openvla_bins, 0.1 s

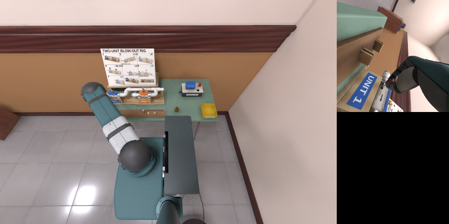R -489 -78 1006, -5 -74 67, -99 -6 -13, 0, tips 15 38 124, 17 53 125, 6 45 63. Base. Head -90 58. Camera 912, 0 -53 -85

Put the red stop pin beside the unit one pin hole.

128 126 129 123 128 128 0 128 128 128 128 128 128 128 128 128 128 128 128 128 128
